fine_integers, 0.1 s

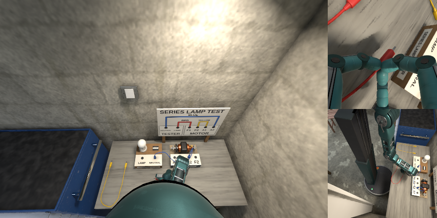R 318 27 49, 14 59 -80, 93 20 32, 2, tips 0 -11 136, 5 3 134, -9 5 136. Base. Camera 109 0 955, 67 1 -74, 1 -100 0
31773,2663,4905,-16328,-22367,-8585,233,0,-1130,13629,540,312,13368,-941,543,13640,0,0,0

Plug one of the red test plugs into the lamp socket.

32278,3722,5420,-15527,-24140,-7855,0,0,-793,13377,373,231,13270,-338,242,13222,1,0,0
